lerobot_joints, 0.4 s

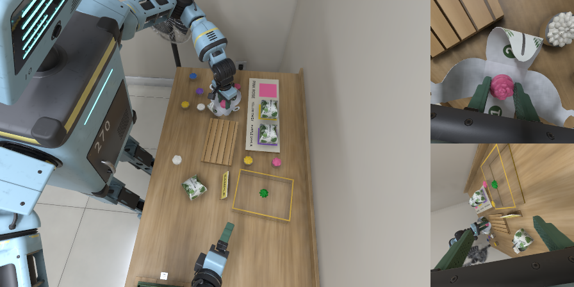R joints 62 64 -61 99 -59 52 -157, 472 -241 988, 18 80 -57, -12 -56 -82, 100. L joints 73 66 -94 109 -112 66 98, 368 357 818, 0 0 -100, -76 65 0, 37. Torso joints 500. Base. Camera 483 -328 1735, -11 46 -88, 98 18 -3
{"right_j1.pos": 62.0, "right_j2.pos": 64.2, "right_j3.pos": -61.2, "right_j4.pos": 98.7, "right_j5.pos": -58.7, "right_j6.pos": 51.9, "right_j7.pos": -156.7, "right_grip.pos": 91, "left_j1.pos": 73.1, "left_j2.pos": 65.9, "left_j3.pos": -93.6, "left_j4.pos": 108.7, "left_j5.pos": -112.3, "left_j6.pos": 65.8, "left_j7.pos": 97.6, "left_grip.pos": 34, "t1.pos": 499.5, "forward.pos": 0.0, "left.pos": 0.0, "turn_left.pos": 0.0}

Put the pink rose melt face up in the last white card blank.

{"right_j1.pos": 62.0, "right_j2.pos": 64.2, "right_j3.pos": -61.2, "right_j4.pos": 98.7, "right_j5.pos": -58.6, "right_j6.pos": 51.9, "right_j7.pos": -156.7, "right_grip.pos": 91, "left_j1.pos": 72.8, "left_j2.pos": 65.7, "left_j3.pos": -93.7, "left_j4.pos": 108.2, "left_j5.pos": -112.5, "left_j6.pos": 65.5, "left_j7.pos": 97.5, "left_grip.pos": 48, "t1.pos": 499.6, "forward.pos": 0.1, "left.pos": -0.1, "turn_left.pos": 0.0}
